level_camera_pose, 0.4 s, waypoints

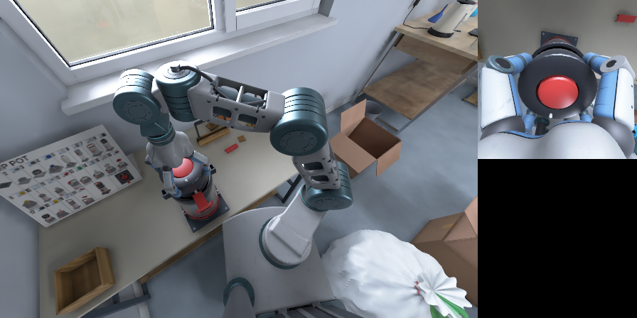R -171 452 249, 1 100 0, 100 -1 -5, 123, tips 0 -70 157, 71 0 158, 0 72 158, -72 0 158. Base. Camera 783, 0 84 54, 100 0 0
R457613312501600500600499495123t500500500i500500500m500500500r500500500 B500500500

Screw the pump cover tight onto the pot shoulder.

R457612313500600500600500495108t500525499i462501497m498461497r539501497
